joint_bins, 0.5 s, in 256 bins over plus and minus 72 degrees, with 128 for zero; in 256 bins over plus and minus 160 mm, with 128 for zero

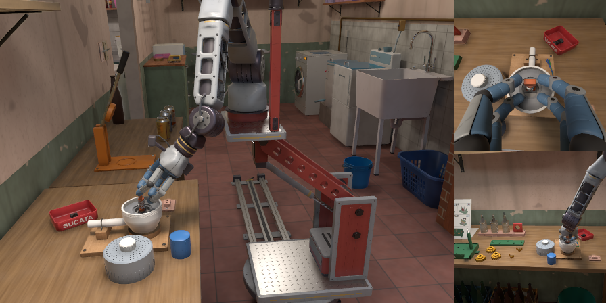R joints -71 47 109 -86 39 -125, 551 513 135, 68 5 -73, 7 -100 -1, 24, tips 18 -20 146, 18 20 147, -18 19 147, -18 -19 147. Torso joints 529. Camera 391 1418 577, -6 -93 -35, -100 8 -3

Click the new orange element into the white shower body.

128 128 128 128 128 128 12 128 133 128 128 123 127 128 123 128 128 134 128 128
